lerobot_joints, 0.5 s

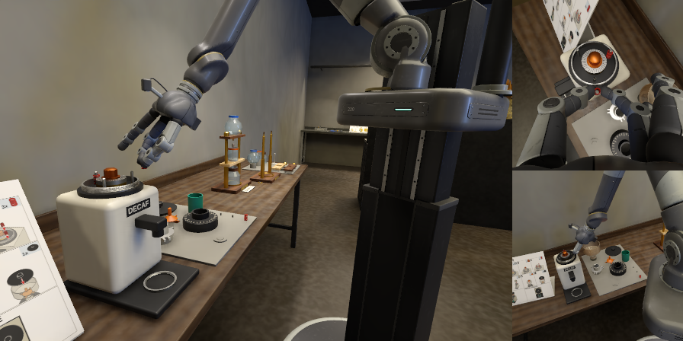R joints 55 38 22 119 -78 -12 129, 593 -267 280, 58 2 -82, 9 -99 4, 7, tips 0 -16 175, 30 99 175, 0 14 178, -30 99 175. Torso joints 914. Base. Camera 712 381 388, -54 -81 -21, -84 55 3
{"j1.pos": 54.9, "j2.pos": 37.8, "j3.pos": 21.7, "j4.pos": 118.9, "j5.pos": -77.9, "j6.pos": -11.7, "j7.pos": 129.3, "grip.pos": 5, "thumb_x.pos": 0.0, "thumb_y.pos": -16.5, "thumb_z.pos": 175.3, "index_x.pos": 30.3, "index_y.pos": 98.9, "index_z.pos": 175.1, "middle_x.pos": 0.0, "middle_y.pos": 14.3, "middle_z.pos": 177.6, "ring_x.pos": -30.3, "ring_y.pos": 99.0, "ring_z.pos": 175.1, "t1.pos": 914.3, "forward.pos": 0.0, "left.pos": 0.0, "turn_left.pos": 0.0}

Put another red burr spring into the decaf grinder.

{"j1.pos": 51.7, "j2.pos": 38.4, "j3.pos": 21.6, "j4.pos": 115.5, "j5.pos": -89.4, "j6.pos": -10.1, "j7.pos": 142.3, "grip.pos": 0, "thumb_x.pos": 0.0, "thumb_y.pos": -5.3, "thumb_z.pos": 170.9, "index_x.pos": 30.3, "index_y.pos": 98.8, "index_z.pos": 175.2, "middle_x.pos": 0.0, "middle_y.pos": -2.9, "middle_z.pos": 170.0, "ring_x.pos": -30.3, "ring_y.pos": 98.9, "ring_z.pos": 175.2, "t1.pos": 913.4, "forward.pos": 0.1, "left.pos": 0.0, "turn_left.pos": 0.0}
